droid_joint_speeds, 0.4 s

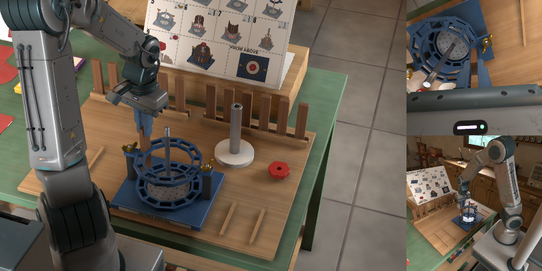R joints -44 18 -46 127 20 42 0, 438 29 191, 0 1 -100, 25 97 1, 11. Torso joints 545. Base. Camera -614 -482 1186, 71 25 -66, 33 -94 1

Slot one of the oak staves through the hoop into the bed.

[0.12, 0.13, 0.12, 0.05, 0.17, -0.15, -0.15, 1.00, 0.000, 0.000, 0.000, 0.000]
